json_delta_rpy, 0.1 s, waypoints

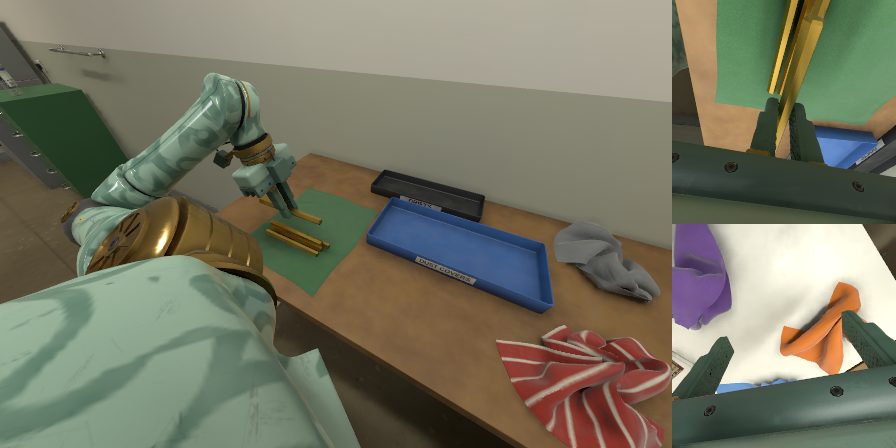R 302 -360 182, 0 1 -100, 0 100 1, 110. L 269 453 118, 25 -16 -95, 83 55 13, 13. Base. Head 62 42. Camera 182 74 414, 35 66 -67, 88 -47 0

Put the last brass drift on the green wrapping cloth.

{"right": {"position": {"x": -0.1, "y": -0.3, "z": -0.7}, "rotation": {"roll": -0.3, "pitch": -0.1, "yaw": 0.0}}, "left": {"position": {"x": 2.3, "y": 4.4, "z": -15.0}, "rotation": {"roll": 0.1, "pitch": 0.1, "yaw": 0.2}, "grip": 0.08}, "base": {"forward": -0.2, "left": -0.1, "turn_left": 0.0}, "head": {"pan": -0.8, "tilt": -0.2}}
